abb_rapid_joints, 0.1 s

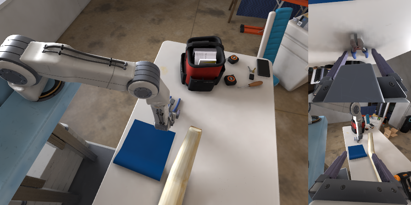R joints 57 20 144 47 72 17, 493 -200 452, 29 83 -47, 93 -36 -7, 80. L joints 12 96 79 -101 44 -7, 669 436 15, 5 71 -71, -100 7 0, 76. Torso joints 941. Camera 716 -46 865, -15 50 -85, 97 26 -2
T_ROB_R: MoveAbsJ [56.9,20.3,144.2,47.4,72.2,17.3], vmax, fine, tool0;
T_ROB_R: g_MoveTo 80.0;
T_ROB_L: MoveAbsJ [11.8,95.6,79.4,-101.1,44.0,-7.0], vmax, fine, tool0;
T_ROB_L: g_MoveTo 75.8;
Set_torso [941.2];

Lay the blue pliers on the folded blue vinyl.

T_ROB_L: MoveAbsJ [11.8,96.0,78.9,-101.0,44.0,-7.2], vmax, fine, tool0;
T_ROB_L: g_MoveTo 35.8;
